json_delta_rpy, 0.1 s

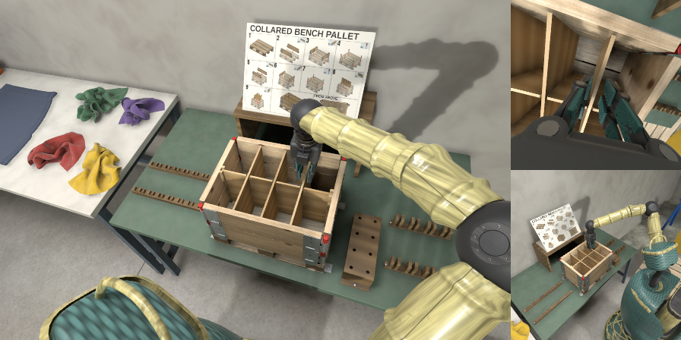R 679 -32 286, -1 0 -100, 9 -100 0, 22. Base. Camera 136 -205 1062, 51 33 -79, 41 -90 -11

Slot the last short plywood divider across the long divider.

{"arm": {"position": {"x": -5.7, "y": -0.4, "z": 21.0}, "grip": 0.55}}
